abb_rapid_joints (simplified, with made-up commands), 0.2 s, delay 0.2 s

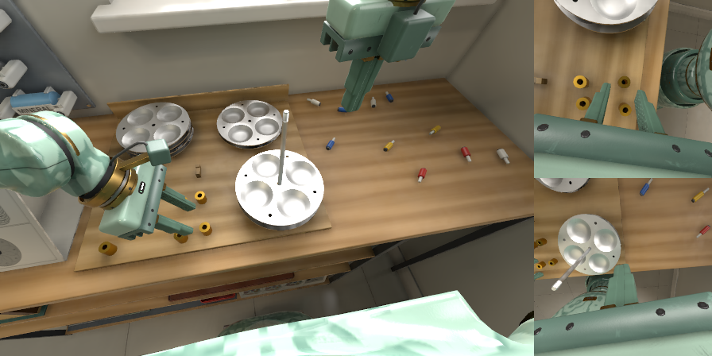R joints 124 45 -84 118 -110 125 25, 412 -172 245, 0 0 -100, 13 -99 0, 0. L joints 109 54 -106 137 110 -63 2, 356 105 74, -5 -46 -89, -100 8 2, 36. Torso joints 238. Base. Camera 180 -12 438, 54 -9 -84, -17 -99 0
T_ROB_R: MoveAbsJ [124.3,44.5,-84.3,118.3,-109.8,125.0,25.3], v10, fine, tool0;
T_ROB_R: g_MoveTo 0.0;
T_ROB_L: MoveAbsJ [109.3,54.1,-106.0,137.1,109.8,-62.6,2.3], v10, fine, tool0;
T_ROB_L: g_MoveTo 36.2;
Set_torso [237.7];
Set_base [0.0,0.0,0.0];

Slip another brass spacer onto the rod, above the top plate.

T_ROB_R: MoveAbsJ [128.1,43.1,-84.6,114.4,-108.6,127.9,19.8], v80, fine, tool0;
T_ROB_R: g_MoveTo 0.2;
T_ROB_L: MoveAbsJ [102.5,65.6,-103.5,137.1,116.9,-57.3,-21.5], v300, fine, tool0;
T_ROB_L: g_MoveTo 36.3;
